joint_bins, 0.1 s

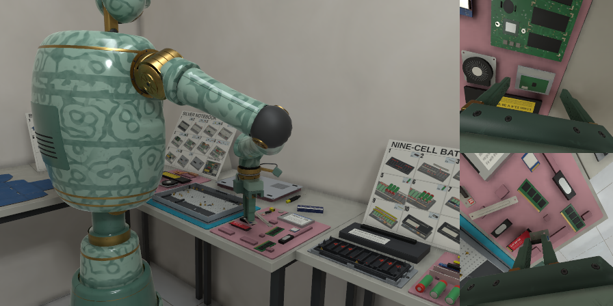R joints 30 72 -65 126 77 -86 -72, 286 -322 63, 1 -1 -100, -44 -90 1, 21. L joints 63 63 -91 101 90 -76 64, 397 356 52, 1 0 -100, 0 100 0, 101. Torso joints 400. Base. Camera -538 -1046 506, 70 68 -22, 70 -71 1

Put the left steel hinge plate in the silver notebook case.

133 113 127 126 132 113 166 0 128 128 128 128 128 128 128 235 128 128 128 128
